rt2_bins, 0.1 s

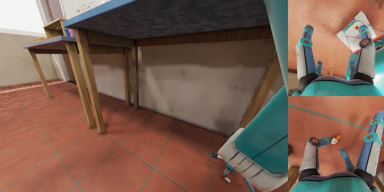R 225 -587 56, 4 -6 -100, -4 -100 5, 35, tips 0 -24 123, 95 0 110, 0 24 123, -96 0 108. L 391 91 763, 0 0 -100, 0 -100 0, 126, tips 0 73 123, 73 0 123, 0 -73 123, -73 0 123. Base. Head -29 23. Camera 165 -44 634, 81 -44 -39, -48 -88 0

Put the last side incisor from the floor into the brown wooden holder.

0 129 127 126 129 130 130 187 128 130 128 128 128 128 128 126 128 128 128 128 128 128 128 128 128 128 0 128 128 128 128 128 128 128 128 128 128 128 128 128 128 128 128 128
